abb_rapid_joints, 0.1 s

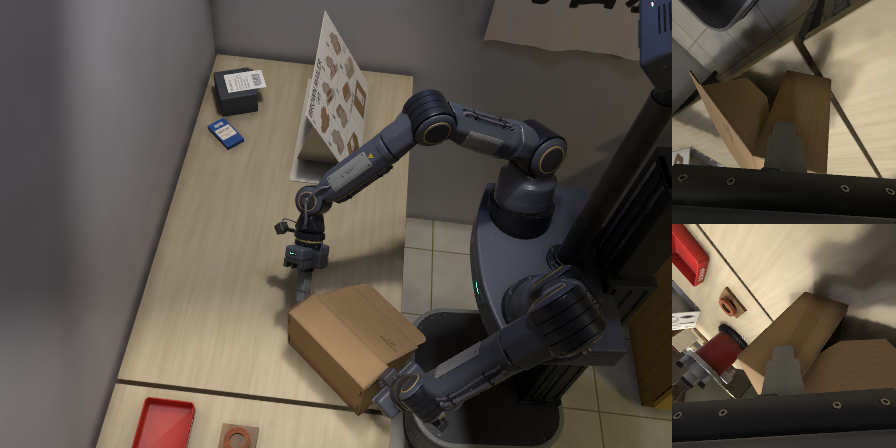R joints -25 68 -19 69 -119 -48 11, 590 119 134, 7 72 -69, -56 -54 -62, 0. L joints 36 25 1 111 20 39 -95, 405 318 134, 21 -46 -86, 70 69 -19, 0. Torso joints 554. Base. Camera 574 876 1485, -3 -58 -81, -100 -2 6
T_ROB_R: MoveAbsJ [-25.5,68.0,-19.2,68.9,-119.3,-47.9,11.2], vmax, fine, tool0;
T_ROB_R: g_MoveTo 0.0;
T_ROB_L: MoveAbsJ [35.6,25.5,1.4,111.4,20.1,39.0,-94.7], vmax, fine, tool0;
T_ROB_L: g_MoveTo 0.0;
Set_torso [553.6];
Set_base [0.0,0.0,0.0];

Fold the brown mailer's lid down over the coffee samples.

T_ROB_R: MoveAbsJ [-24.2,62.2,-17.8,80.6,-114.8,-41.9,6.2], vmax, fine, tool0;
T_ROB_R: g_MoveTo 0.5;
T_ROB_L: MoveAbsJ [32.9,26.8,2.9,111.0,18.2,38.6,-96.0], vmax, fine, tool0;
Set_base [0.0,-0.2,0.0];
